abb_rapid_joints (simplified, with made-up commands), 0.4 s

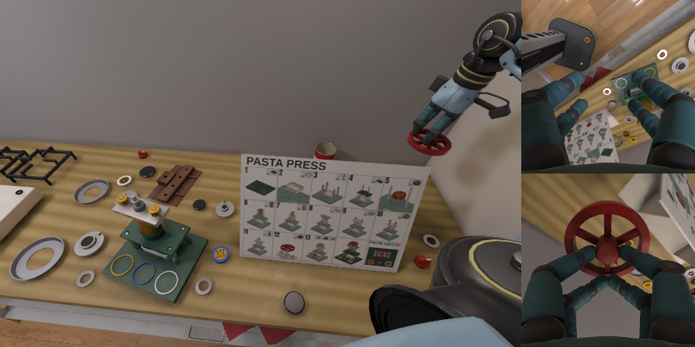R joints 69 105 -58 86 -83 95 65, 338 -619 333, 13 1 -99, -15 99 -1, 20, tips 19 -18 130, 19 18 131, -19 6 126, -19 -7 126. L joints 115 70 -75 130 -57 113 87, 303 240 424, 0 0 -100, 94 33 0, 49, tips 19 33 131, 19 -33 131, -19 -33 131, -19 33 131. Torso joints 792. Base. Head -29 46. Camera 122 -40 668, 61 -33 -72, -48 -88 0
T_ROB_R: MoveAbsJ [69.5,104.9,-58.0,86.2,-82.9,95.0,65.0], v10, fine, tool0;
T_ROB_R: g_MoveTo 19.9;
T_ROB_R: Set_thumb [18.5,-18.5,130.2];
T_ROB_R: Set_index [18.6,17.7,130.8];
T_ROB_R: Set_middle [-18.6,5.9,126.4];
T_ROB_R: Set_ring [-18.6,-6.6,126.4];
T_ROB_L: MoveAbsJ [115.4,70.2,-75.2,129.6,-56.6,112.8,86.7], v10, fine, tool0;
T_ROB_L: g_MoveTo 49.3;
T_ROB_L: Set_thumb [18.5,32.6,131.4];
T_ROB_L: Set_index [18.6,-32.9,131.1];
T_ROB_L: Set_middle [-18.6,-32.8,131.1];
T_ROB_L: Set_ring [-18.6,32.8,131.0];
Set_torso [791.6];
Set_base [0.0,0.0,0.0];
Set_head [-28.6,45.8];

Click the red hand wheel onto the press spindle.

T_ROB_R: MoveAbsJ [70.3,100.8,-56.4,103.2,-81.5,95.5,80.2], v300, fine, tool0;
T_ROB_R: g_MoveTo 4.8;
T_ROB_R: Set_thumb [18.5,-7.4,126.2];
T_ROB_R: Set_index [18.6,-1.9,122.7];
T_ROB_R: Set_middle [-18.6,1.0,123.7];
T_ROB_R: Set_ring [-18.6,-2.6,124.4];
T_ROB_L: MoveAbsJ [115.4,70.3,-75.2,129.7,-56.7,112.7,86.7], v10, fine, tool0;
T_ROB_L: g_MoveTo 49.8;
T_ROB_L: Set_thumb [18.5,32.7,131.4];
T_ROB_L: Set_index [18.6,-32.6,131.1];
T_ROB_L: Set_middle [-18.6,-33.0,131.1];
T_ROB_L: Set_ring [-18.6,32.7,131.3];
Set_base [0.1,0.1,0.0];
Set_head [-28.5,45.8];
